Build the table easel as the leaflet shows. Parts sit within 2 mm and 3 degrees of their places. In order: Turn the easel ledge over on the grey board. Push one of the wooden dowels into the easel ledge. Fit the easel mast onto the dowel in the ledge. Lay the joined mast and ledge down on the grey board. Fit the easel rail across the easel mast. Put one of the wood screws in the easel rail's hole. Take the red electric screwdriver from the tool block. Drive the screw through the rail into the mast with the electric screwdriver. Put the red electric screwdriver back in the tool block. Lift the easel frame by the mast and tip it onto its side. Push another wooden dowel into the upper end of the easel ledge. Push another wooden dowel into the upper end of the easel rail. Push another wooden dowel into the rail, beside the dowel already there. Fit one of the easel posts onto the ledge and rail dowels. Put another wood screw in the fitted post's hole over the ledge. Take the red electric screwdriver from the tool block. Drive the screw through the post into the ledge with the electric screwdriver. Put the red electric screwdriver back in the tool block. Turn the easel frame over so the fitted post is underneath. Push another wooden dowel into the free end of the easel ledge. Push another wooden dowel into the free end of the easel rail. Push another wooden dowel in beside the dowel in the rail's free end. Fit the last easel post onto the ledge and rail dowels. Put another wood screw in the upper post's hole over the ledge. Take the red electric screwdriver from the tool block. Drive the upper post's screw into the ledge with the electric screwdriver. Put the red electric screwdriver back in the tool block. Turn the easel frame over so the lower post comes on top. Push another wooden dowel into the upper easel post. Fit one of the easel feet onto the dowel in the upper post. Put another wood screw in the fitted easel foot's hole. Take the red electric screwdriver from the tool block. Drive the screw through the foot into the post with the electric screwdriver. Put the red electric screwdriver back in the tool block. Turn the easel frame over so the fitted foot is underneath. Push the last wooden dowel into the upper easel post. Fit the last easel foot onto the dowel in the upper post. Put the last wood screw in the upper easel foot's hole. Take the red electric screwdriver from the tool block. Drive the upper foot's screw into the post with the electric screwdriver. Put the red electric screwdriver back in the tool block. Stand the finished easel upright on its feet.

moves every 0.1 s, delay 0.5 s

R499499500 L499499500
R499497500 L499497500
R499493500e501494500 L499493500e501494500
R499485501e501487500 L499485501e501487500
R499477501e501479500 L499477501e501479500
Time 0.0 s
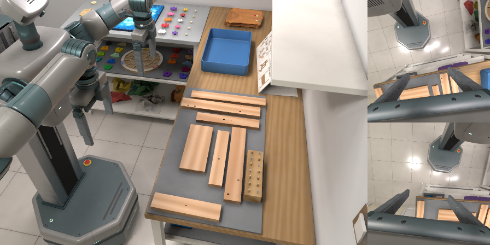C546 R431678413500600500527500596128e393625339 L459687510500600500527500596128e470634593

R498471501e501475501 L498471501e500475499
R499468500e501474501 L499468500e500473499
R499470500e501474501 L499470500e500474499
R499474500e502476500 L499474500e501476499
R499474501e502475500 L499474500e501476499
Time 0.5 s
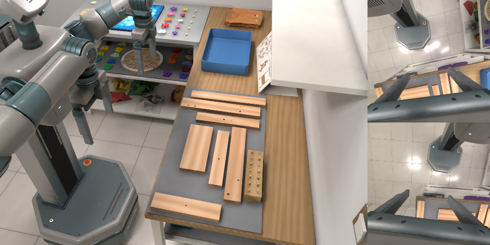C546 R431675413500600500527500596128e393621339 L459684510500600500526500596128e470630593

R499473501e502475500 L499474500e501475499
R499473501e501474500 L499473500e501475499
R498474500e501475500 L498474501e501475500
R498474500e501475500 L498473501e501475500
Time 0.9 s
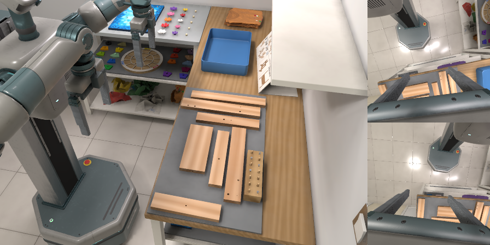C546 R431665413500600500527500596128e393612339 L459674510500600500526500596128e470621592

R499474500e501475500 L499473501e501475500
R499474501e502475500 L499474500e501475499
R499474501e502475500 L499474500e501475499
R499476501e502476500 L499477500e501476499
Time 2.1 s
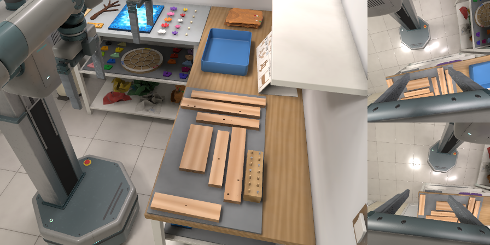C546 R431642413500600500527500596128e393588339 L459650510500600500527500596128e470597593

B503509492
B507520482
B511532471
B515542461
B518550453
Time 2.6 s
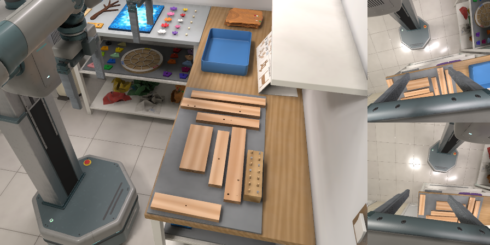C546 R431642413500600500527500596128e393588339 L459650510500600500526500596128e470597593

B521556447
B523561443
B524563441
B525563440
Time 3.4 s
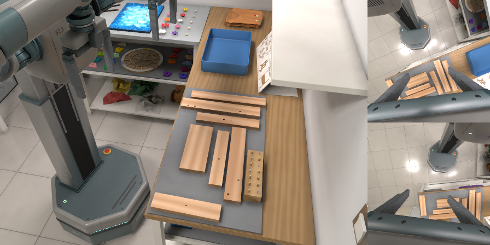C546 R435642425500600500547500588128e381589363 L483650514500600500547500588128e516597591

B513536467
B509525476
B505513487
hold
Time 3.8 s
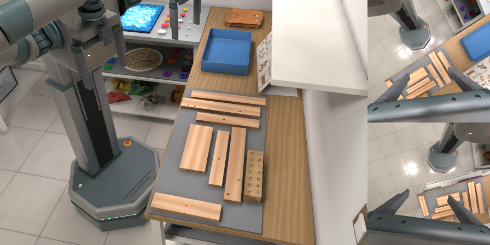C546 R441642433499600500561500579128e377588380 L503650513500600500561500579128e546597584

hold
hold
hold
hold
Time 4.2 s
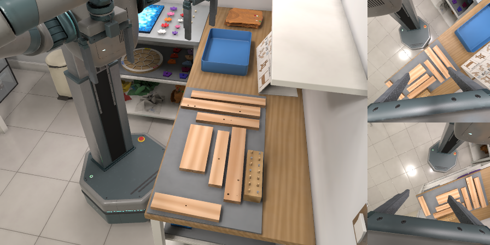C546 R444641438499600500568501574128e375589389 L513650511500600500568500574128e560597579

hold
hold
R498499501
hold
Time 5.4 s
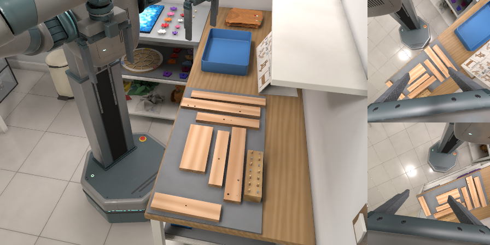C546 R443641437500600500568500574128e376588389 L513650510500600500568500574128e560597579

L496545460497464500500
L495545460498464500500
L495544460498464500500
L495545459498464500500
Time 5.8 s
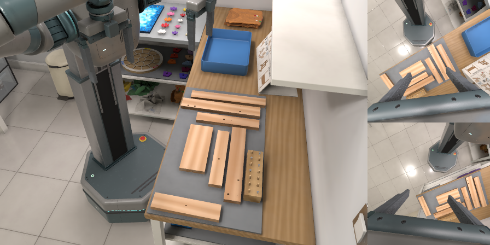C546 R443641437500600500568500574128e376588389 L512661501501600499546500589114e561600570

L496545459498464500500
L496546459498464500500e494522458
L496546459498463501500e492523459
L495546458498463501500
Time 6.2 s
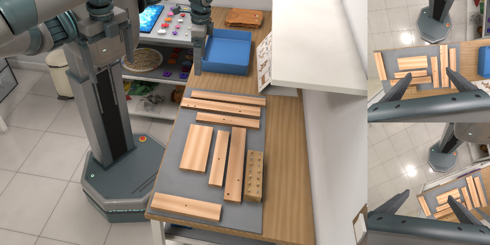C546 R443641437500600500568500574128e376588389 L511677487501600498504502600114e561604555

L495547458498464501500
L495547458499464501500
L496548460499464501500
L496549461500464501500
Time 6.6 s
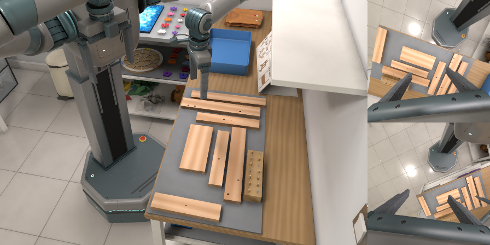C546 R443641437500600500568500574128e376588389 L510693472502600498461502592114e559612540

L496550463500464501500
L496550468500466501500
L497549475500468501500e484534474
L499544485500477500500
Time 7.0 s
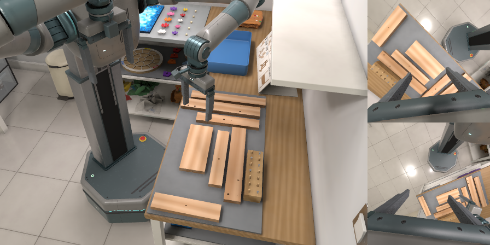C546 R443641437500600500568500574128e376588389 L508710458501600499426502567114e555622526

L499535493500486500500
L500522499
L500510501499498500500
hold
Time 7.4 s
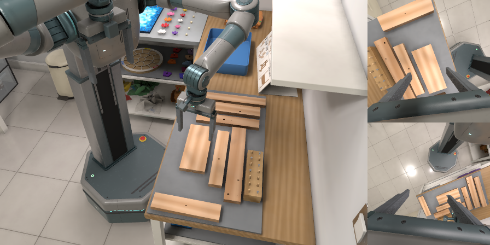C546 R443642437500600500568500574128e376588389 L507727446500600500405500532114e550635515

L500499501
hold
hold
hold
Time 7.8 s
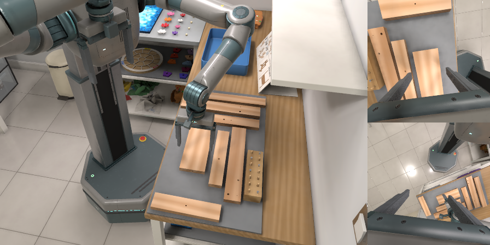C546 R443642437500600500568500574128e376588388 L507737444500600501402500520114e548641512

hold
hold
L500498502
L500498503
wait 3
L500511501
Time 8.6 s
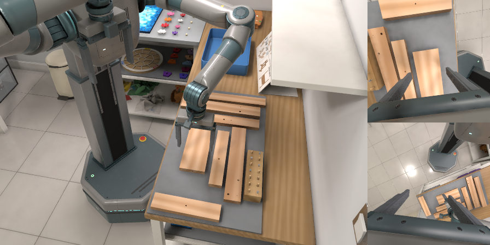C546 R443641437500600500568500574128e376588388 L507737444500600500402500520114e548641513

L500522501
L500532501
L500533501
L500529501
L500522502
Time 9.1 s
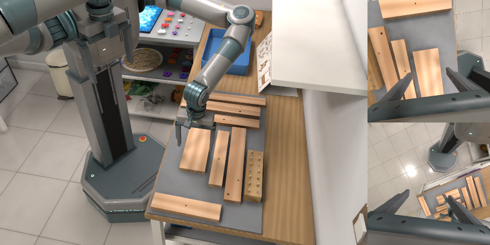C546 R443641437500600500568500574128e376588388 L507737444500600500402500520114e548641513

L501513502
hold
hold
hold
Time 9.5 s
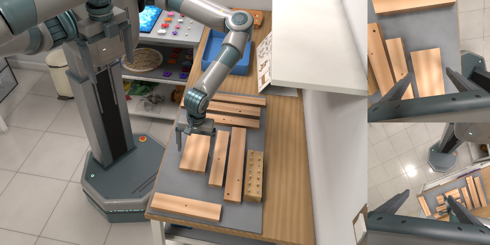C546 R443642437500600500568500574128e376588388 L507747444500600501402500520114e546648512

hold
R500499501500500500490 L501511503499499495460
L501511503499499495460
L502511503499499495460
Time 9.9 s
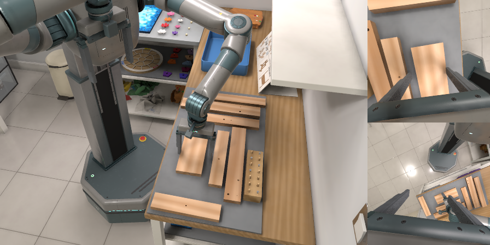C546 R443641437500600500568500574128e376588388 L507749444497600500402497520114e547650513

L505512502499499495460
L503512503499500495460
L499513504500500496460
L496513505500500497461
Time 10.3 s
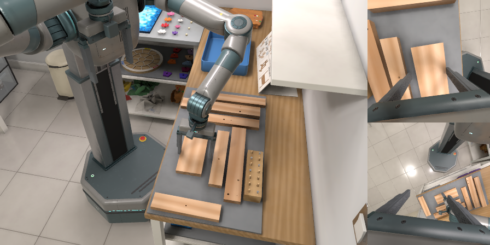C546 R443641437500600500568500574118e376588388 L505749444495600501402495520098e547650513

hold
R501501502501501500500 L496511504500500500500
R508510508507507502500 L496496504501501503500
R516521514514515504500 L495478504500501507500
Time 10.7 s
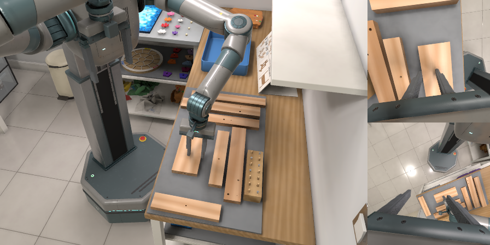C546 R444642437500600500568500574118e376588388 L508749443498600500402498519026e547649512

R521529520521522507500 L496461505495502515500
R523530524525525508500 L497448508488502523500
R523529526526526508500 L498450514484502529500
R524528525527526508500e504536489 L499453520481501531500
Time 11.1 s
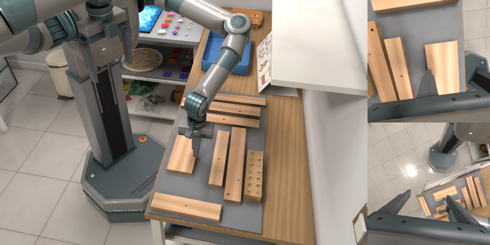C546 R443642437500600501568500573118e376589388 L508748443501600500402501519000e546649512

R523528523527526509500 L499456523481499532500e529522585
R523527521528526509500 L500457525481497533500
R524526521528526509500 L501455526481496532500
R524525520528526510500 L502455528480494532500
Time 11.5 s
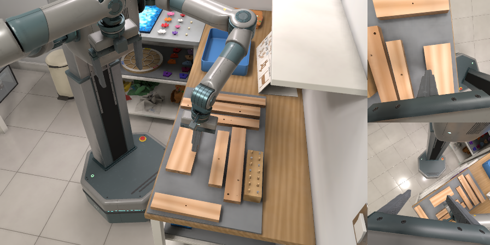C546 R450651443495596526585491552118e381598384 L506737445482598493404484522000e556647527

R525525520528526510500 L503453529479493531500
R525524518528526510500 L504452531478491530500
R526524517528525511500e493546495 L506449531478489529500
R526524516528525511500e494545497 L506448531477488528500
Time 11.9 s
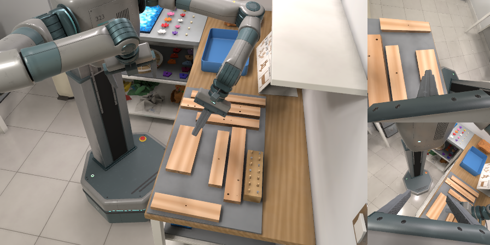C546 R458661451497582557597489520118e381611381 L506722453449581472415456528000e564655556

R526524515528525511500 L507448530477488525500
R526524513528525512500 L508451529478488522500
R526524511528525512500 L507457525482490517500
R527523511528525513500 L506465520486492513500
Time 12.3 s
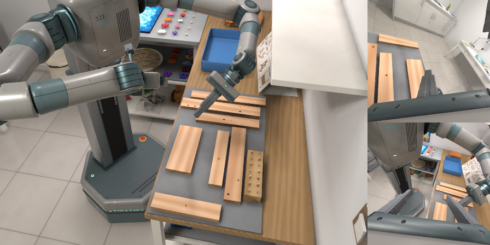C546 R467670458509559580599501487118e379627378 L507706462429549450431436535000e562666584

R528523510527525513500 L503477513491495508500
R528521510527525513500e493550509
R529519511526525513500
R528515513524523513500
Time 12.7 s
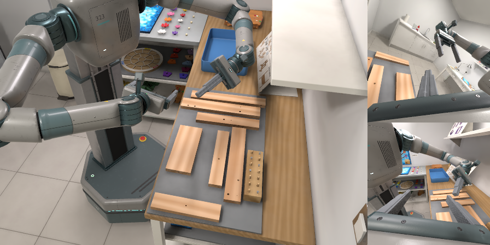C546 R477678463528533590590524463118e377643378 L510689472429513431444429544000e554675606

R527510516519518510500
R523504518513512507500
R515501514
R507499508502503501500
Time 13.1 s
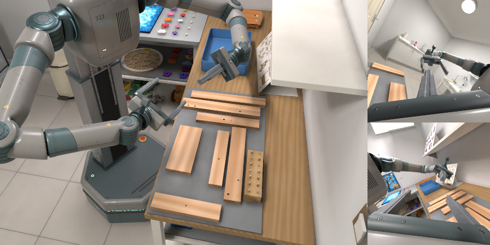C546 R487686467551510585570552452118e375660381 L511682477433500426448429548000e551677611

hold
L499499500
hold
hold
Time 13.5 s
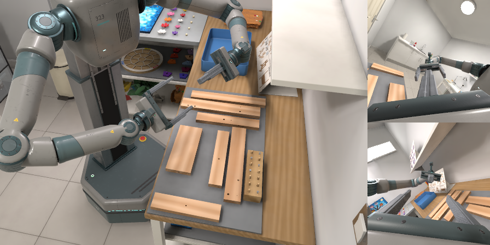C546 R496690472567500575553570452118e377673385 L511682477433500426448429548000e551677611

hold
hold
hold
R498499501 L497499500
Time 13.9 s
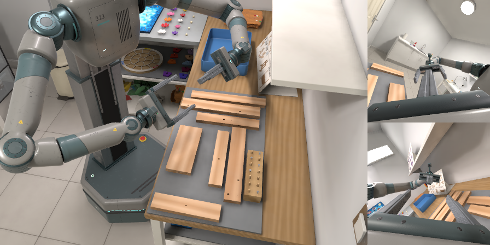C546 R497690473568500573552571452118e377674385 L511682477432500426448429548000e551677611

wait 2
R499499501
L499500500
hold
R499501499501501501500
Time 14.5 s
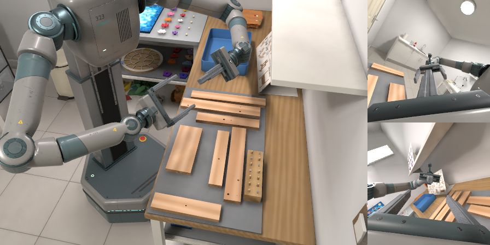C546 R497690473568500574552571452118e377674385 L511682476432500426448429548000e551677611

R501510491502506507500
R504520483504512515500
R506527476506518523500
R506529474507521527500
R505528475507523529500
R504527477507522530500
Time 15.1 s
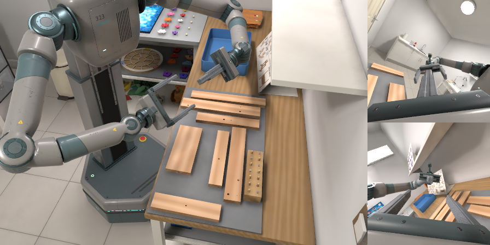C546 R497691472569501572550572452118e376674385 L511682476432500426448429548000e551677611

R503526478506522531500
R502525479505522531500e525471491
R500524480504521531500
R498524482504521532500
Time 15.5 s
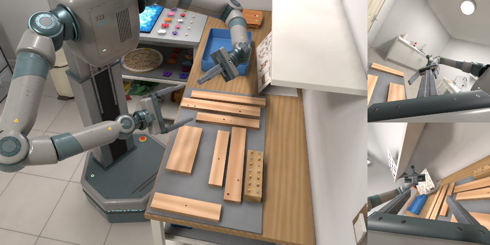C546 R500700464581519556514586450118e374670384 L511682476432500426448429548000e551677611

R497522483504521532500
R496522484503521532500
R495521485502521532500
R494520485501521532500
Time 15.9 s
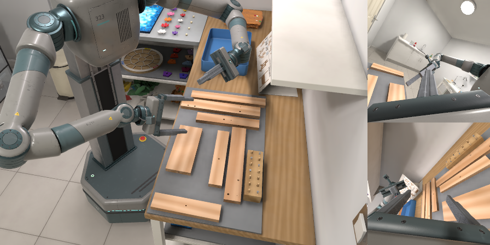C546 R501709456581546536470586458118e381660381 L511682476432500426448429548000e551677611

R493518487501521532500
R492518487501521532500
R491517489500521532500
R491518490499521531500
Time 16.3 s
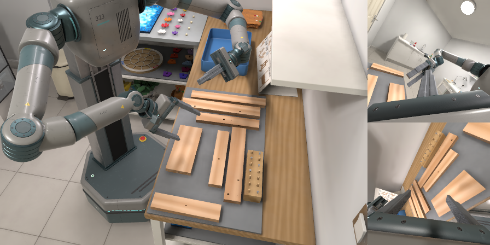C546 R500718450565573520432568474118e396650380 L511682476432500426448429548000e551677611

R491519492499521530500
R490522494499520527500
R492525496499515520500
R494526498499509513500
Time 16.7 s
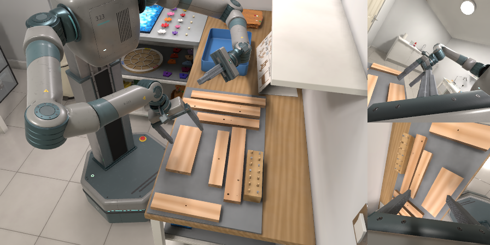C546 R498724446536593508407537496118e414641384 L511682476432500426448429548000e551677611

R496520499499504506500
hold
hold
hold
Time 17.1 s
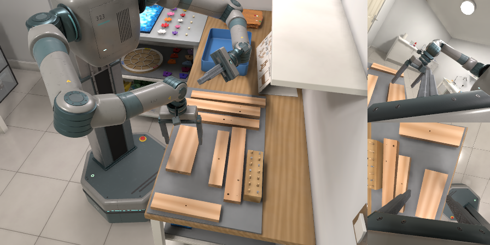C546 R496732443505600501402505518118e429640391 L511682476432500426448429548000e551677611

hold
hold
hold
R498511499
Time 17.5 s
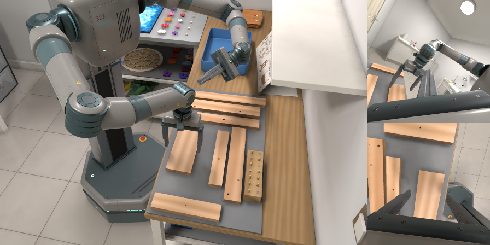C546 R495737443500600500402500522118e432643392 L511682476432500426448429548000e551677611

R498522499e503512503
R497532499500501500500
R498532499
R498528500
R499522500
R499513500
